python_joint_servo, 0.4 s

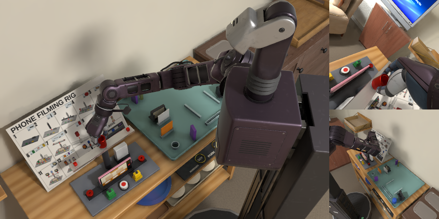R joints 35 34 -39 85 67 -66 -38, 517 -128 202, 0 -2 -100, 47 88 -2, 16, tips 9 19 105, 14 56 105, 5 38 59, -8 34 52, -18 33 48. Torso joints 830. Base. Camera 188 528 1184, 9 -65 -76, -99 -13 -1
arm.servo_j([0.617, 0.596, -0.684, 1.479, 1.172, -1.147, -0.656])
arm.gripper.move(0.016)
arm.move_thumb(0.009, 0.019, 0.105)
arm.move_index(0.014, 0.056, 0.105)
arm.move_middle(0.005, 0.038, 0.059)
arm.move_ring(-0.008, 0.034, 0.052)
arm.move_little(-0.018, 0.033, 0.048)
torso.move(0.830)
base.move(0.000, 0.000, 0.000)

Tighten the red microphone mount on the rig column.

arm.servo_j([0.616, 0.596, -0.684, 1.479, 1.170, -1.147, -0.655])
arm.gripper.move(0.021)
arm.move_thumb(0.009, 0.016, 0.105)
arm.move_index(0.015, 0.061, 0.105)
arm.move_middle(0.005, 0.038, 0.058)
arm.move_ring(-0.008, 0.034, 0.051)
